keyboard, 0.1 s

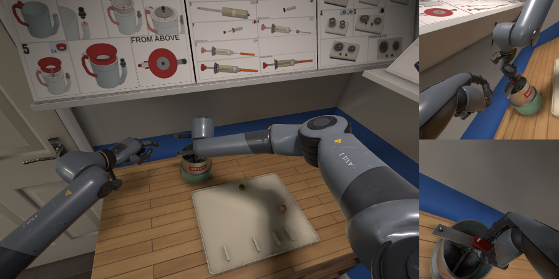R -31 585 608, -2 100 1, 10 0 100, 19, tips 17 29 123, 25 64 125, 6 65 124, -13 42 57. L -221 493 460, 19 90 39, -41 43 -80, 0, tips 35 -77 94, 29 -110 121, 6 -40 65, -13 -37 60. Base. Camera 742, 0 66 75, 100 0 0

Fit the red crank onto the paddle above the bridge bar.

R> z7 thumb 0 -3 0 index 1 5 0 middle 0 4 0 ring 0 1 2
